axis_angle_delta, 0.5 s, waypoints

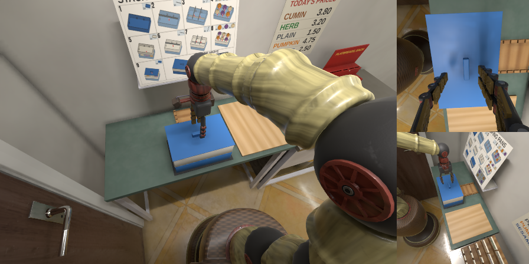R 463 173 212, 2 1 -100, 97 26 2, 67. Base. Camera 47 191 771, 57 -2 -82, -3 -100 0

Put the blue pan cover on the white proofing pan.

position: -5.4 -1.4 4.3; rotation: -0.61 0.79 0.01 0.7; gripper: 13.2
base: 0.0 0.0 0.0
